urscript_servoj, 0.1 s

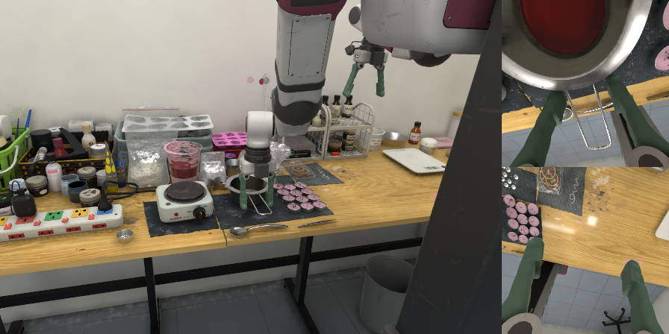R joints 52 6 61 11 -110 13, 562 -212 305, 0 0 -100, 0 -100 0, 100. L joints 26 -10 44 -6 -74 14, 414 152 50, -8 0 -100, 0 -100 0, 54. Torso joints 938. Camera -333 386 506, 88 -25 -41, -26 -97 4
servoj([0.9029, 0.1041, 1.0622, 0.1865, -1.9225, 0.2206]) # right
rq_move(0) # right
servoj([0.4516, -0.1685, 0.7676, -0.1101, -1.2834, 0.2434]) # left
rq_move(116) # left
set_torso([0.938])

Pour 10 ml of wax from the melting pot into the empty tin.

servoj([0.9043, 0.1044, 1.0590, 0.1871, -1.9212, 0.2204]) # right
servoj([0.4551, -0.1683, 0.7591, -0.1104, -1.2777, 0.2454]) # left
rq_move(218) # left
